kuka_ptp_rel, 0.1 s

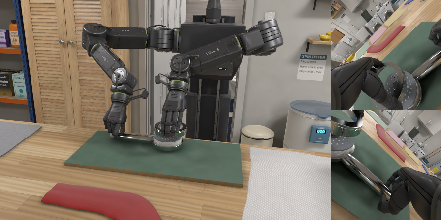R joints 102 61 -124 111 48 -49 74, 538 -277 20, 0 0 -100, 100 -5 0, 12, tips 13 21 91, 15 54 92, 6 38 53, -8 35 48, -18 35 43. L joints 103 -1 -113 82 67 -63 90, 556 -108 79, 0 0 -100, -100 8 0, 81, tips 14 10 103, 18 -96 100, 3 -96 102, -11 -93 101, -24 -89 85. Torso joints 696. Camera 1423 20 446, -93 -15 -33, -17 99 2

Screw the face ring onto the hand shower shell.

R: PTP_REL {A1 -0.03, A2 -0.01, A3 -0.01, A4 -0.01, A5 -0.05, A6 0.02, A7 0.03}
R: GRIP(0.0)
R: SET_ring({ring_x 0.1, ring_y 0.9, ring_z -0.9})
L: PTP_REL {A1 -0.58, A2 0.10, A3 0.68, A4 0.02, A5 -0.59, A6 -0.63, A7 -0.16}
L: GRIP(78.5)
